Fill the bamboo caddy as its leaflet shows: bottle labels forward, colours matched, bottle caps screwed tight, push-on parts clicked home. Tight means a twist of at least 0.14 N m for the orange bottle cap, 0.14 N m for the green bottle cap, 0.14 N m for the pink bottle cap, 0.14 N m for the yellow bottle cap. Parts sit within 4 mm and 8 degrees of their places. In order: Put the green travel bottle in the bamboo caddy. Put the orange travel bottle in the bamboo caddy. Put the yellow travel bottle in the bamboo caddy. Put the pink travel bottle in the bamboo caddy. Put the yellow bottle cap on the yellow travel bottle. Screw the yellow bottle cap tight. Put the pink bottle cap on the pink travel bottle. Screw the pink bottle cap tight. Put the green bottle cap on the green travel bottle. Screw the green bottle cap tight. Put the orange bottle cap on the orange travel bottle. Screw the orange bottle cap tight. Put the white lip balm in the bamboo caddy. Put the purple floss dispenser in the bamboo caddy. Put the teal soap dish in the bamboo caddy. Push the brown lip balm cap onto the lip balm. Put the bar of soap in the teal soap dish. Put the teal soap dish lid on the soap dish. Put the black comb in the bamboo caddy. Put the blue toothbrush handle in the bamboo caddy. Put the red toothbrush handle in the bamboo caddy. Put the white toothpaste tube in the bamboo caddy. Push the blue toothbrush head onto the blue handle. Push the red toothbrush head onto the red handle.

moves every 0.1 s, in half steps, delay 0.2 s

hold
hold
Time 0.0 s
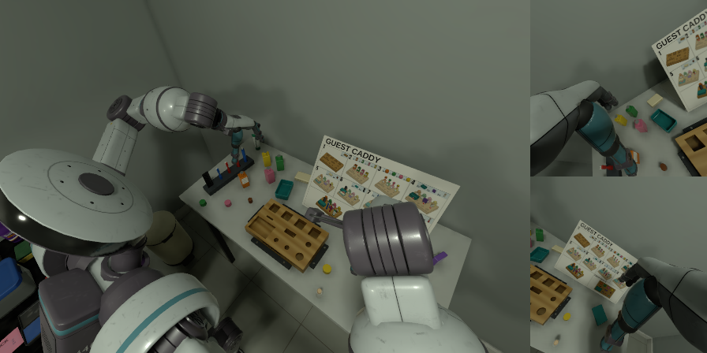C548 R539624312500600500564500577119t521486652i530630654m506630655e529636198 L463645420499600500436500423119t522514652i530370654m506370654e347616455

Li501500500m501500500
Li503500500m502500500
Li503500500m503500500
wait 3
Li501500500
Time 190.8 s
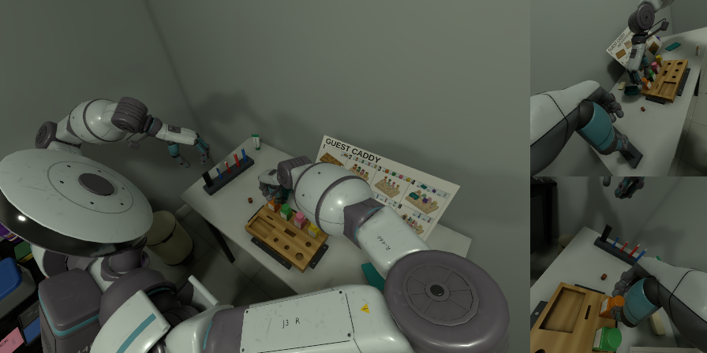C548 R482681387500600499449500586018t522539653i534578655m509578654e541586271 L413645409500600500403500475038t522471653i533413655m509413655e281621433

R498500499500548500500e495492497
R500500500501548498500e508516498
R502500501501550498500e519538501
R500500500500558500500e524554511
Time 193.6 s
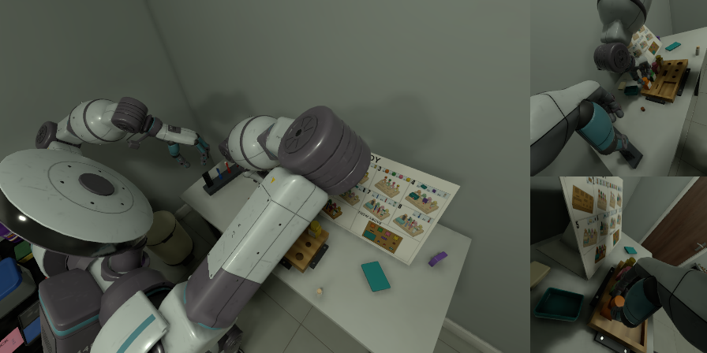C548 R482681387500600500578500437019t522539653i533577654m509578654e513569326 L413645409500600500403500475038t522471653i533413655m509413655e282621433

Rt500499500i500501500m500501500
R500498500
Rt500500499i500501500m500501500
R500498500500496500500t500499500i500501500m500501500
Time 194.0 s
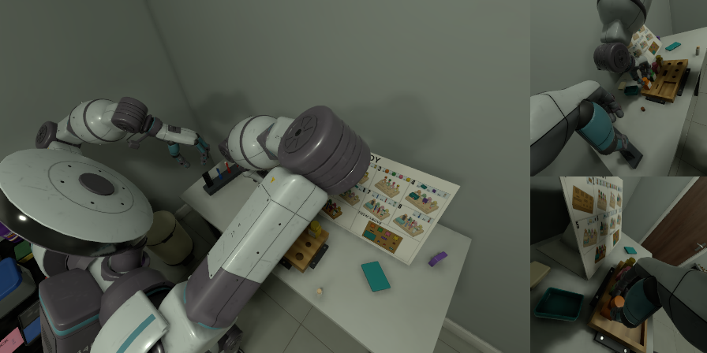C548 R482681387500600500578500437022t521537653i533578654m509579654e513569326 L414645409500600500403500475038t522471653i533413655m509413655e282621433

R498494499500480500500t500496500i500504500m500504500e519514489
R498488499500460500500t500493500i500506500m500506500e548544479
R501492498500434500500t500495500e560550463
R503498499500414500500i500503500e569558450
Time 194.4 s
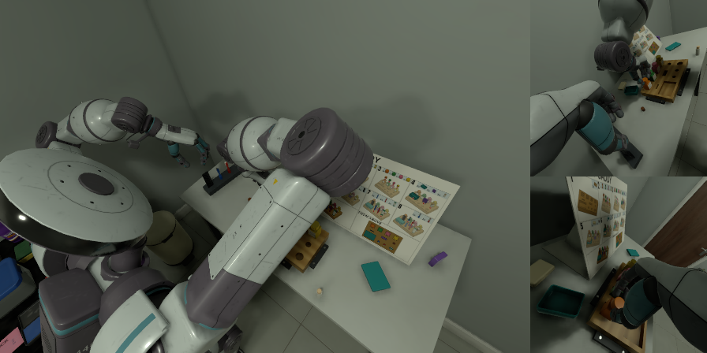C548 R481680387500600500586500449030t521533653i533583654m509583654e518572324 L413645409500600500403500475038t522471653i533413655m509413655e281621433

R500500500501404498500e573560438
R500500500503402499500i500501500e575566423
R500500500502402501500e578576408
R501500498502402501500e575580394
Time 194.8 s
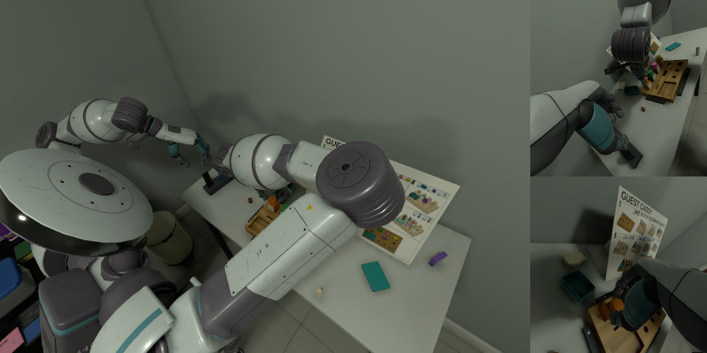C548 R482679388500600499599500510035t521530653i533586654m509586654e531584313 L413645409500600500403500475038t522471653i533413655m509413655e281621433

R502500497503402502500e572594380
R501500498503402502500
R502502497503402502500
R501500498503402502500e529544377
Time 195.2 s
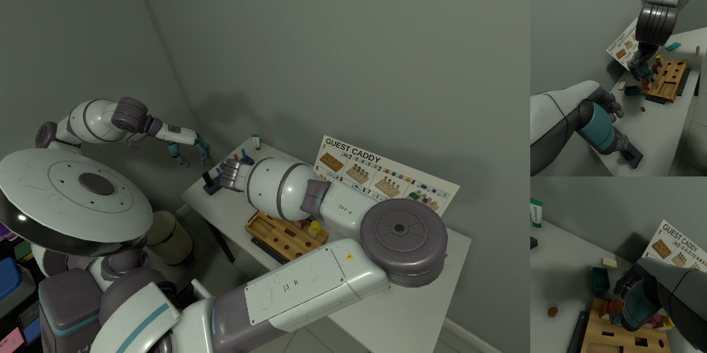C548 R481679387500600499576500565036t521530653i533586654m509586654e542596297 L414645409500600500403500475038t522471653i533413655m509413655e281621433

R501500498503406502500
R502498501503412502500
R502500501502420504500e507526440
R502500501501426503500
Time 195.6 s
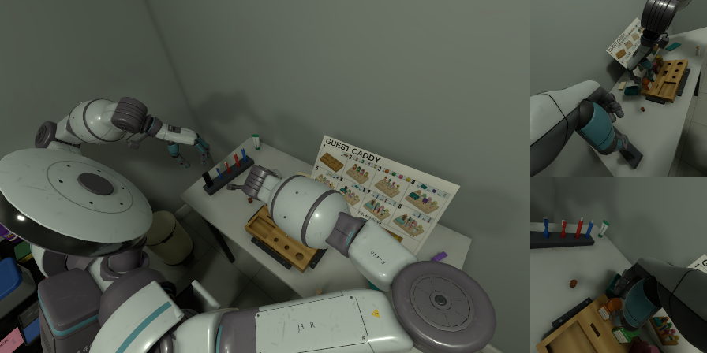C548 R481679387502600499512500599036t521530653i533586654m509586654e549608271 L413645409500600500403500475038t522471653i533413655m509413655e281621433

R502498501501430503500
R502498501502430504500
R501500503502432504500
R501500503501432503500
